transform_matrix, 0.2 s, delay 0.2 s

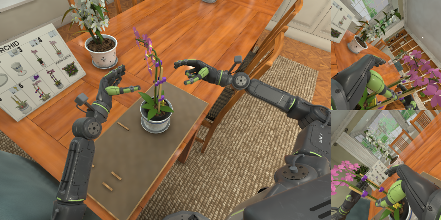R 545 -287 1075, 34 93 -10, 94 -34 0, 86, tips 15 -4 124, 23 97 125, 6 98 125, -10 40 66, -22 39 60. L 614 -93 1105, -10 -99 8, -99 10 1, 96, tips 15 12 123, 21 -104 125, 4 -107 125, -13 -107 121, -28 -103 103. Base. Camera 175 143 1573, 43 -42 -80, -63 -77 7
right matrix: 0.030 0.939 0.342 0.545 0.096 -0.343 0.934 -0.287 0.995 0.005 -0.101 1.075; gripper: 0.086; thumb: 0.015 -0.004 0.124; index: 0.023 0.097 0.125; middle: 0.006 0.098 0.125; ring: -0.010 0.040 0.066; little: -0.022 0.039 0.060
left matrix: 0.020 -0.995 -0.099 0.614 0.077 0.100 -0.992 -0.093 0.997 0.013 0.079 1.105; gripper: 0.096; thumb: 0.015 0.012 0.123; index: 0.021 -0.104 0.125; middle: 0.004 -0.107 0.125; ring: -0.013 -0.107 0.121; little: -0.028 -0.103 0.103
base: 0.000 0.000 0.000

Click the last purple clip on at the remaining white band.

done
